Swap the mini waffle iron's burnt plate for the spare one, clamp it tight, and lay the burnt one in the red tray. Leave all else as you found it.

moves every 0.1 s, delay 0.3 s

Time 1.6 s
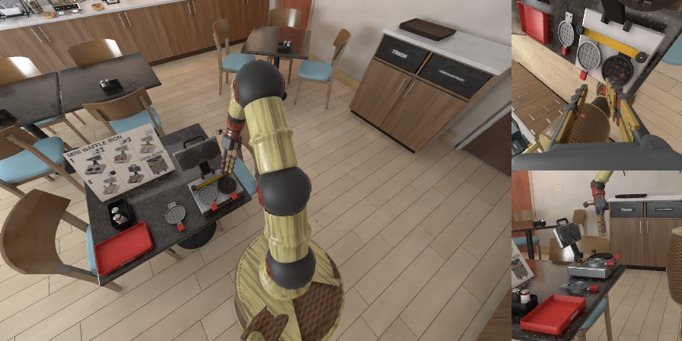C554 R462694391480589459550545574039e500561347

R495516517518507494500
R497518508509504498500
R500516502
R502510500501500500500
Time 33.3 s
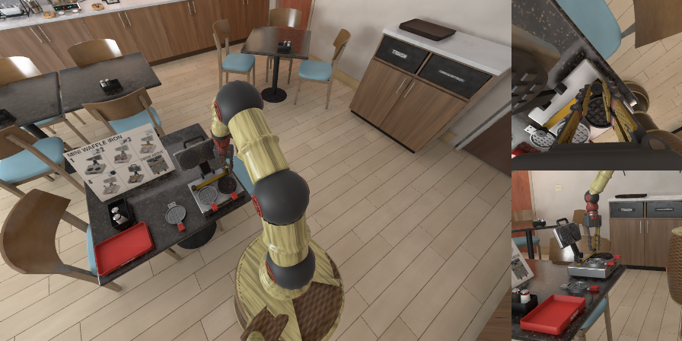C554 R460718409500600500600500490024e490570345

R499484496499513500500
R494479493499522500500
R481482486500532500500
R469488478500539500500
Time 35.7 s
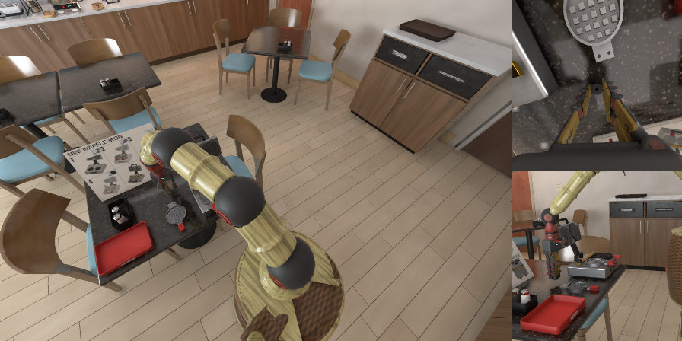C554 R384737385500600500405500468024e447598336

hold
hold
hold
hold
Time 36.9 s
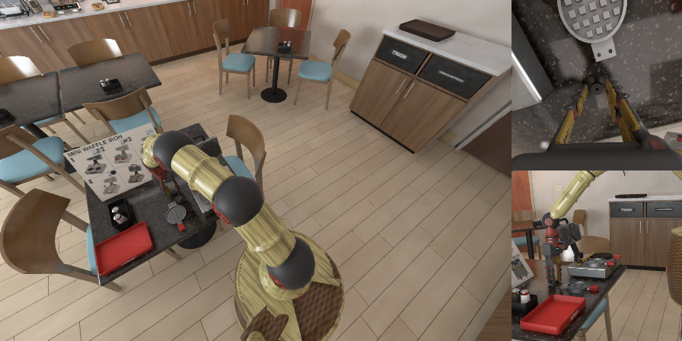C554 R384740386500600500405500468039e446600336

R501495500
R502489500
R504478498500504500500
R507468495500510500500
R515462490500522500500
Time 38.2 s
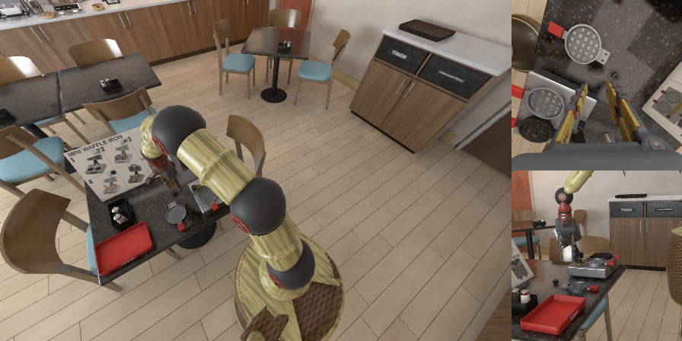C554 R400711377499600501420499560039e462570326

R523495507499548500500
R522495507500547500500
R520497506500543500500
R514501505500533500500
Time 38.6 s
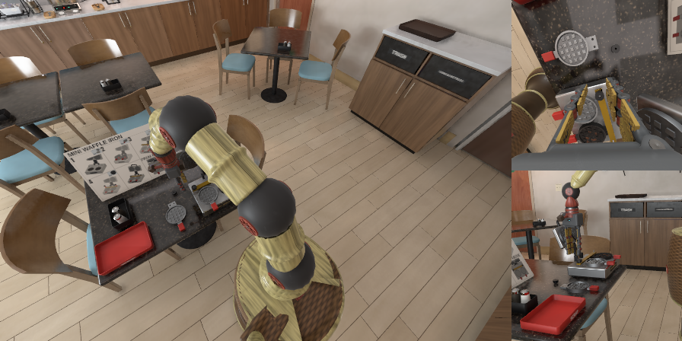C554 R410708378500600500482500598039e468566326

R510506504499521499500
R505506503500510499500
R502504501500503500500
hold
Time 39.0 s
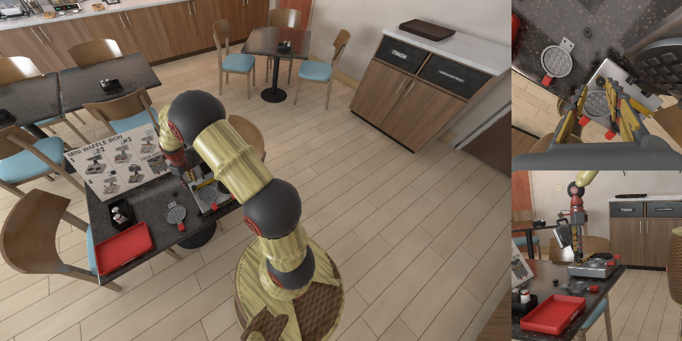C554 R417708381500600500539500592039e470565328

hold
hold
hold
hold
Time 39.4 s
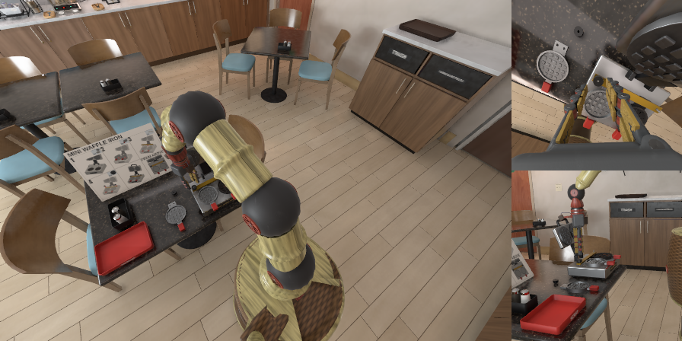C554 R418710381500600500544500590039e471566328

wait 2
R501500500
R501503501
R501510503
R501516504
R501519503
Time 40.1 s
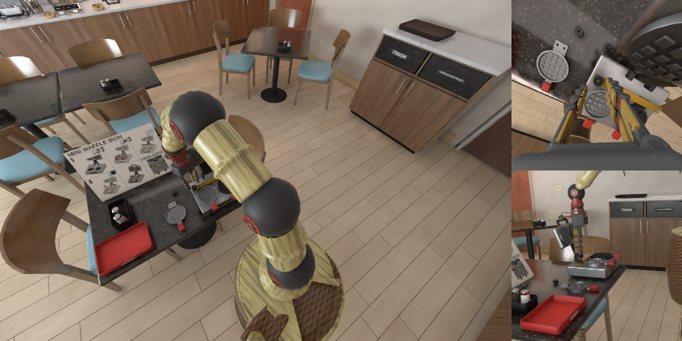C554 R418710381500600500544500590039e470567328

R501516501501500500477
R501509500
R501503499
hold
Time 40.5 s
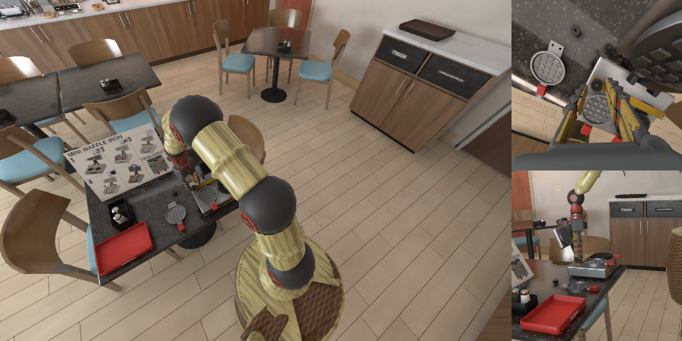C554 R418718383500600500544500590039e468572331

R501499500500497500500
R501498500500482500500
R501498501500465500500
R502498501500454500500
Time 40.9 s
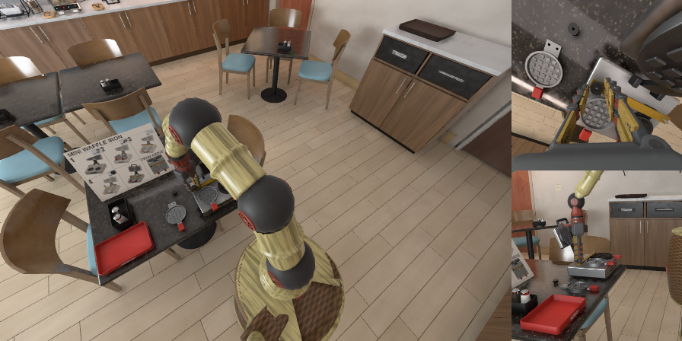C554 R418720383500600500543500590026e467572332

R501498500500448501500
R501498500500445501500
R501498500501445500500
R501498500501446500500
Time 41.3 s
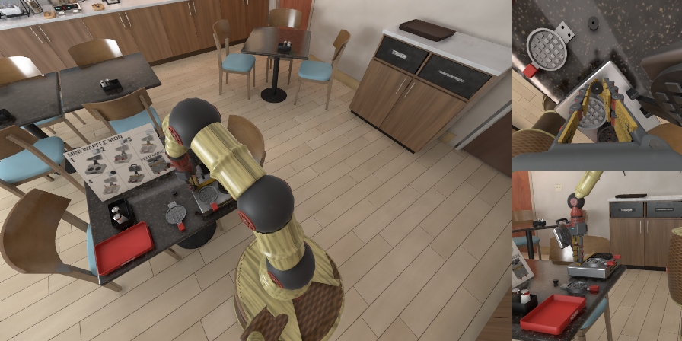C554 R418720383500600500489500599025e467572332

R501498500501446500500
R501498500501445501500
R501498499500445501500
R501498499500445500500
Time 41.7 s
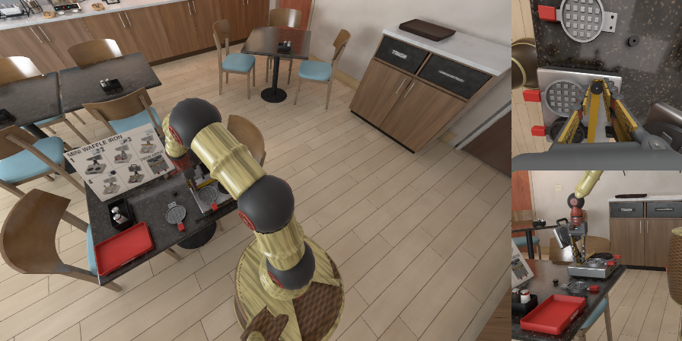C554 R418720383500600500419500559024e467572332

R502498499500445500500
R502498499500445500500
R502498499501446500500
R502498499501446500500
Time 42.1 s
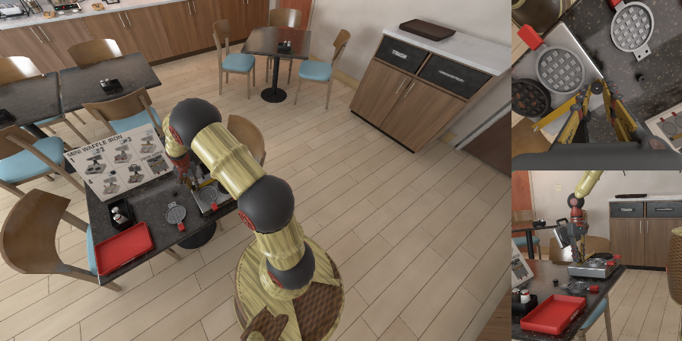C554 R418720383500600500402500479024e467572331

R502498499500445500500
R502498499500445499500
R503498499501445499500
R503498499501445500500
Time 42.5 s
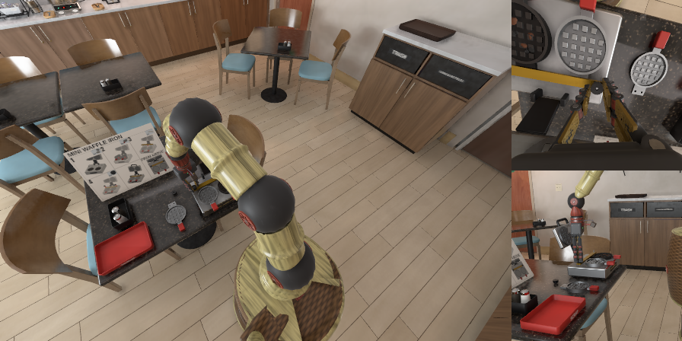C554 R418720383500600500449500414024e467572332

R503498499501445500500
R503498499501446500500
R503498500501446500500
R503498500501445500500
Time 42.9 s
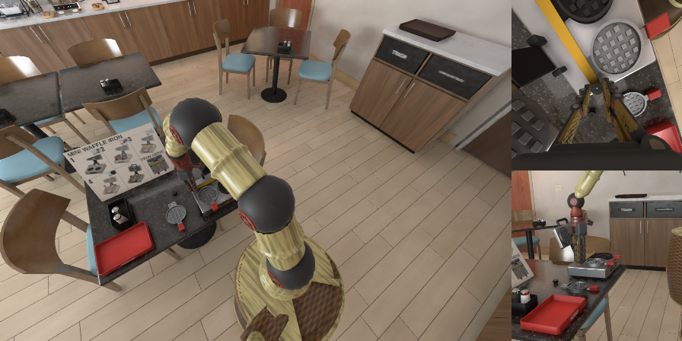C554 R418720382500600500530500405024e468572331

R503498500502445500500
R503498500502445500500
R503498500501446500510
R503498500500451500500
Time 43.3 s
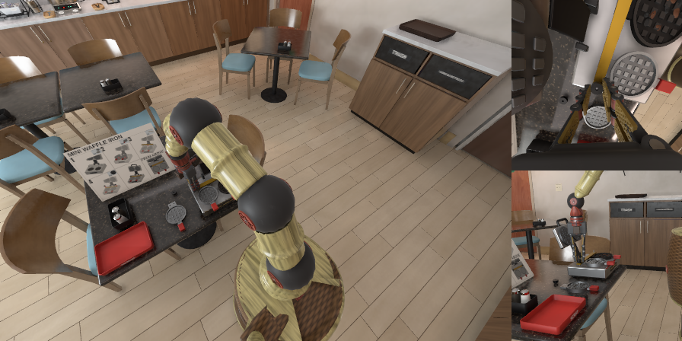C554 R418720382500600499591500458024e468572332

R503498501501458500500
R502499500501475500500
R501499499500492500500
hold
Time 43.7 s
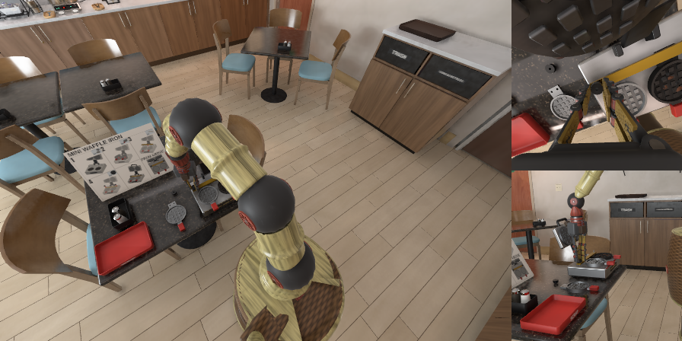C554 R418720383500600500594500533028e468572331

hold
hold
hold
R501498500500517500500
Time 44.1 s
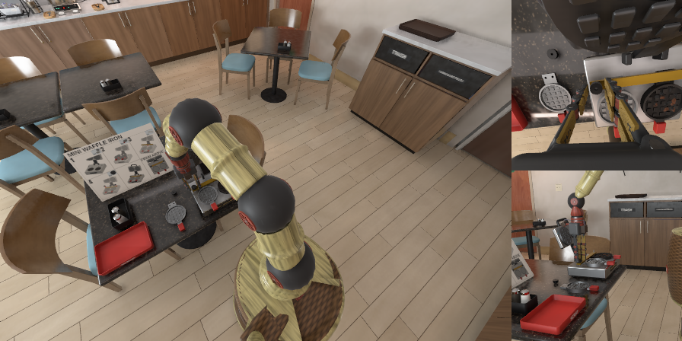C554 R418720383500600500588500547035e467572332

R501498500500534500500
R501498500500544501500
R501499500500549501500
R502499500499551500500
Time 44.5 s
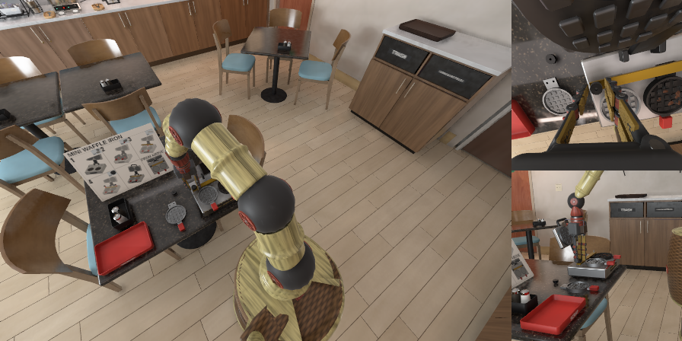C554 R418720383501600500597499523034e467572332

R502499500499551500500
R501498500500552500500
R501498500500552500500
R501498499499551500500
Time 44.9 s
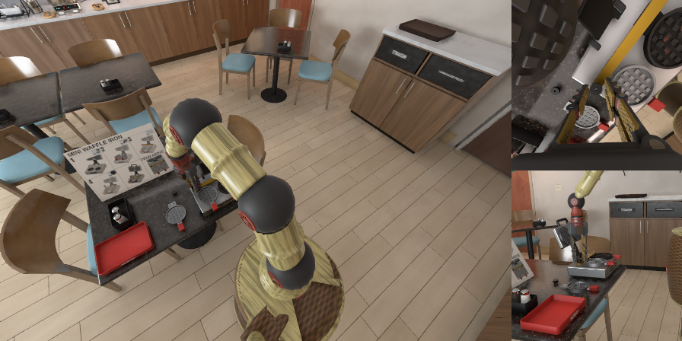C554 R418720383500600500591500458035e467572332

R501498500499551500500
R501498500500551500500
R501498500500551500500
R501498500500552501500
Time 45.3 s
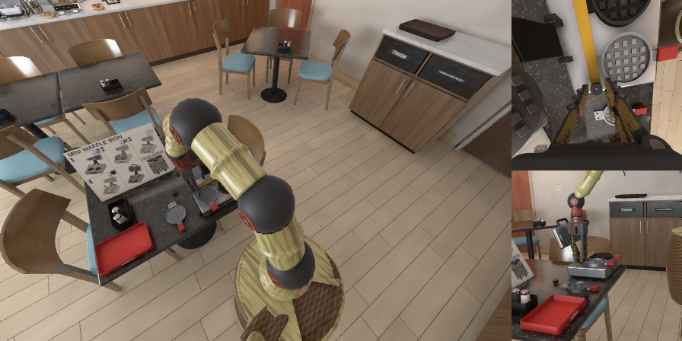C554 R418720383500600500534500406035e467572332

R502499500500552501500
R502499500499551500500
R501499500499551500500
R501498500499551500500
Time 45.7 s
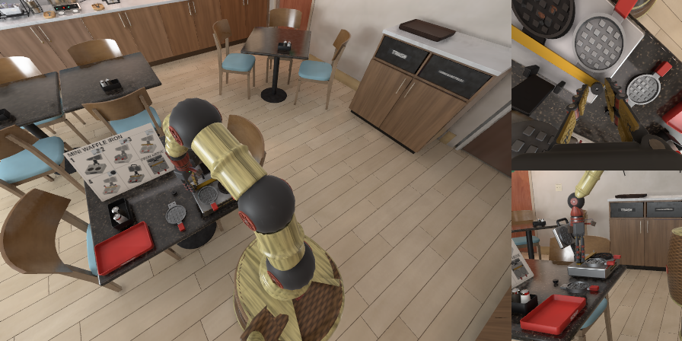C554 R418720383500600500449500414035e467572331

R501498499500551500500
R501498500500552500500
R501498500500552501500
R501498500499551501500
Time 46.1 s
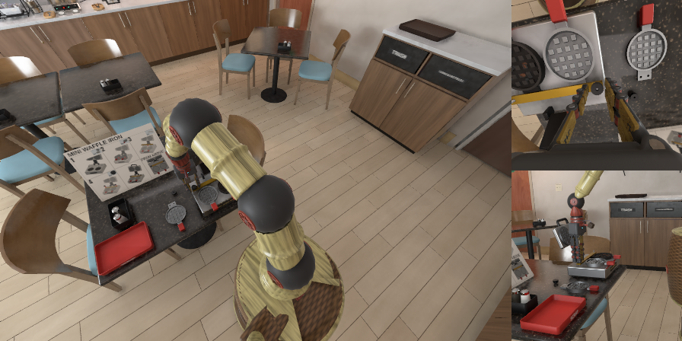C554 R418720383500600500403500474035e467572332

R502498499499551500500
R502499500500551500500
R501499500500551500500
R501498499499552500500
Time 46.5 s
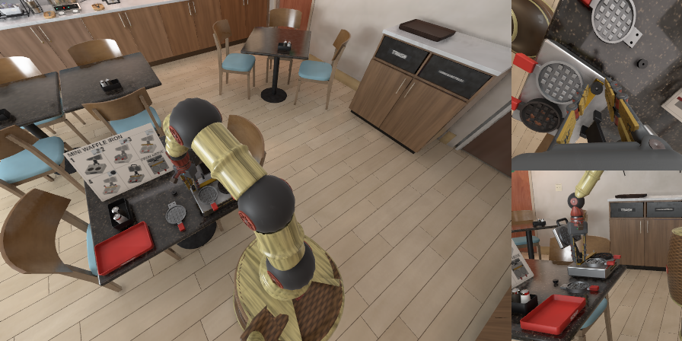C554 R418720383500600500414500551035e467572332

R501498499500552501500
R501498500500551501500
R501498500499550500482
R502499500499546500500
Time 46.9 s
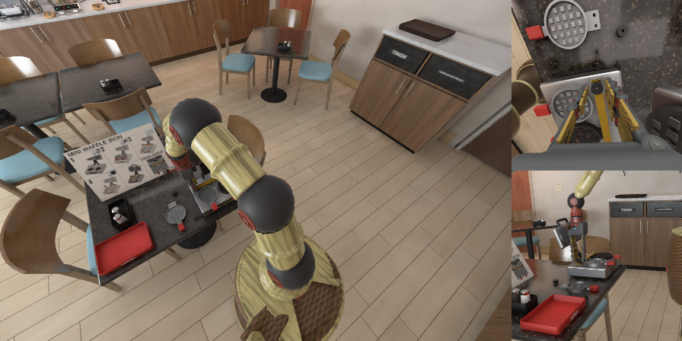C554 R418720383500600500475500597035e467572332

R501499500500539500500
R501498500500524500500
R501498500500505500500
R501498500500483500500
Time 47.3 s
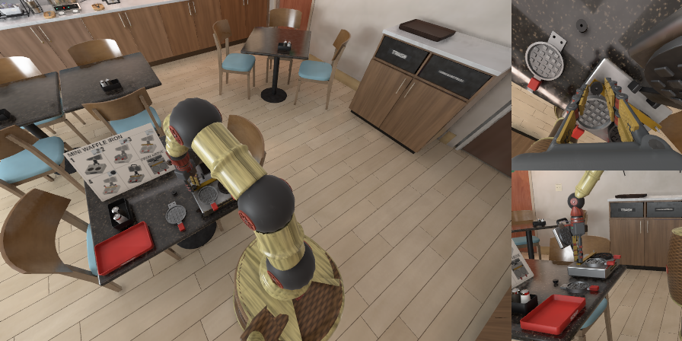C554 R418720383500600500542500591034e467572332

R502498500501465500500
R502498500501453500500
R502498500501447500500
R502498500501446500500
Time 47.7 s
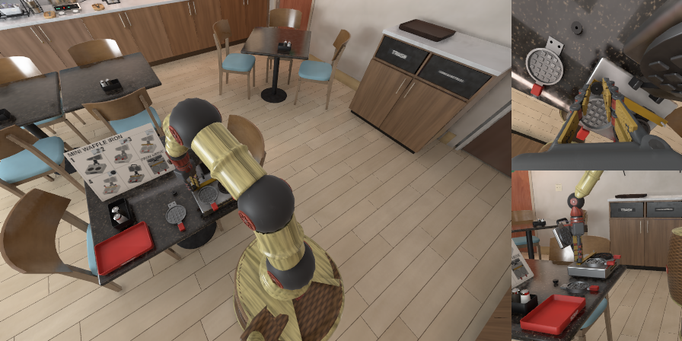C554 R418720383500600500532500595025e467572332

R501498500501446500500
R501498500501445500500
R501498500501445500500
R502498500500445500500
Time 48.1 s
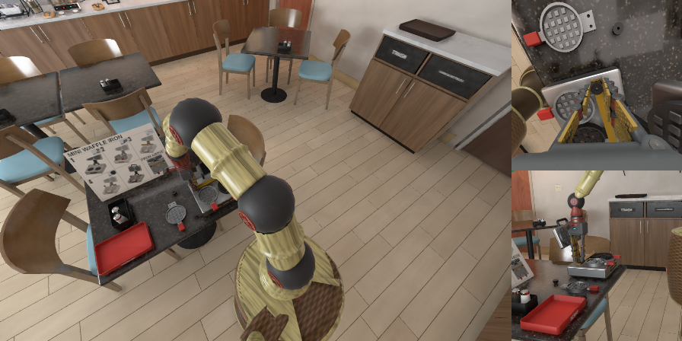C554 R418720383500600500446500584024e467572332

R502498500500445500500
R502498500501445500500
R502498499501445500500
R502498499500445500500
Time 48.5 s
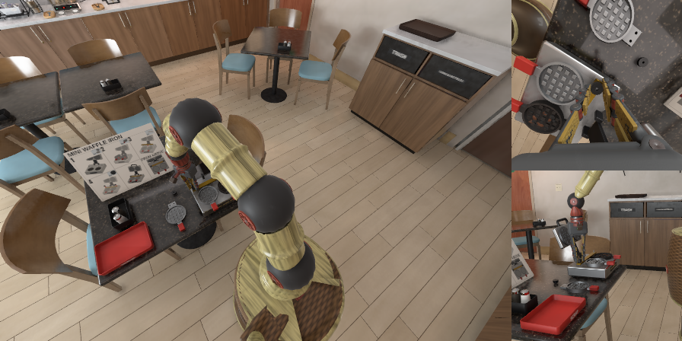C554 R418720383500600500401500516024e467572332

R502498499500445500500
R502498499500446500500
R502498499500446500500
R502498499501445500500
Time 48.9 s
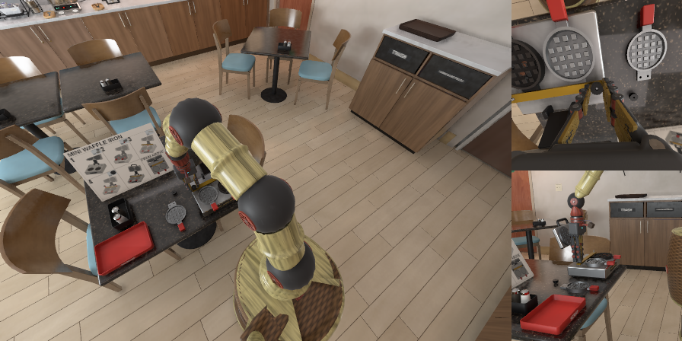C554 R418720383500600500422500437024e468572331

R503498499501445500500
R503498500501445500500
R503498500501445499500
R503498500501445499500
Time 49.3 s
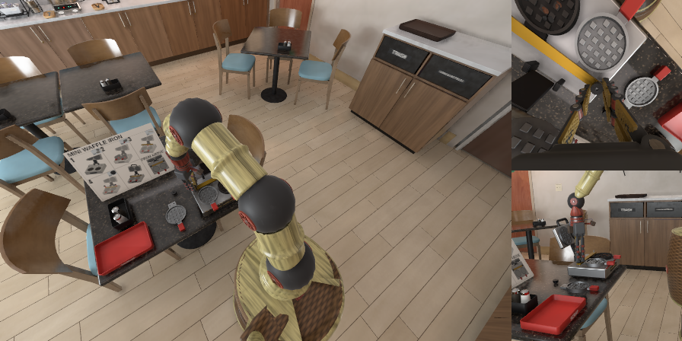C554 R418720382500600500494500400024e468572331

R503498500501445500500
R503498500501445500500
R503498500501446500500
R503498500501446500500
